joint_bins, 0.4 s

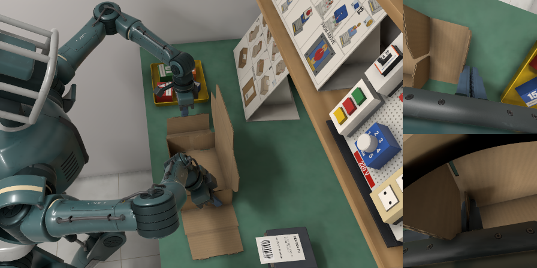R joints 109 20 -126 107 62 -57 101, 512 -72 842, 53 0 -85, 2 100 0, 2. L joints 110 52 -114 104 100 -79 51, 458 254 894, 1 -1 -100, -5 100 -1, 4. Torso joints 317. Base. Camera 344 -842 1946, 11 69 -72, 99 -15 0

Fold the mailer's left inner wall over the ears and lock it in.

128 128 128 128 129 128 128 1 141 114 134 124 143 117 136 143 127 128 128 128
